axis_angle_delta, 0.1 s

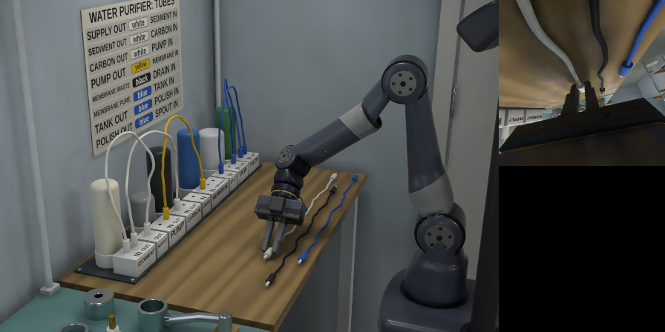R 421 183 822, 1 71 -71, -100 0 -1, 14. Base. Camera -53 1498 1526, 35 -87 -34, -93 -37 0

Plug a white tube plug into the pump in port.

position: 0.9 0.1 2.5; rotation: -0.61 -0.58 0.54 2.3; gripper: 0.0
base: 0.0 0.0 0.0
